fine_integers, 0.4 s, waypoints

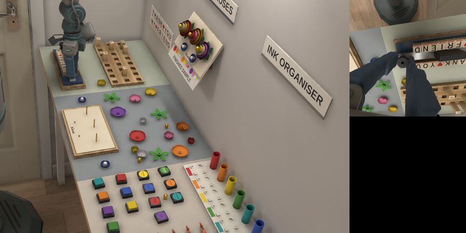R 441 -39 916, 0 0 -100, 65 76 0, 24. Base. Camera -222 -1349 1886, 54 57 -62, 79 -60 13
44066,-3886,91598,10820,29458,-17,2382,0,0,0

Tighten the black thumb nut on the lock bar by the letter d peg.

44401,-4824,91571,22615,21717,67,0,15,5,0
